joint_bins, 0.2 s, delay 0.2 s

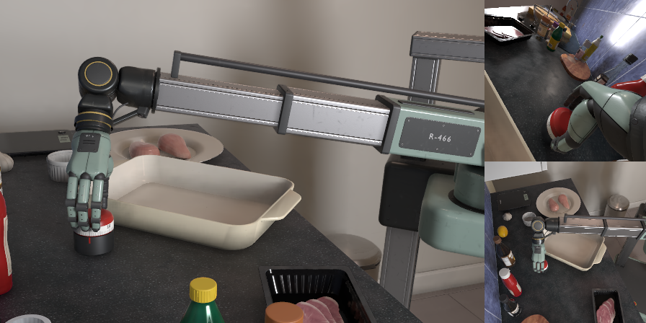R joints 62 98 182 207 36 -92 -80, 518 -635 66, 0 0 -100, 93 37 0, 70, tips 15 5 124, 21 90 125, 4 91 125, -12 91 122. Torso joints 643. Camera 1345 -79 492, -89 -32 -32, -35 93 4

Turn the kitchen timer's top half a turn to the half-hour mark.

128 128 128 128 128 128 128 156 128 127 128 128 126 128 128 128 128 128 125 128 128
